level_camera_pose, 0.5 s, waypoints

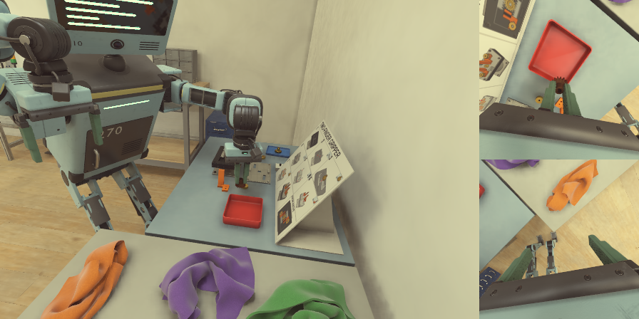R -350 237 489, 0 100 0, -58 0 -81, 110. L 32 418 695, 0 100 0, -99 0 -17, 15. Base. Camera 531, 3 45 89, 100 -7 0
R412559372500600500442500419110 L508604424500600500401500483015 B500500500

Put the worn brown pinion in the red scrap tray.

L511611418500600500401500483000
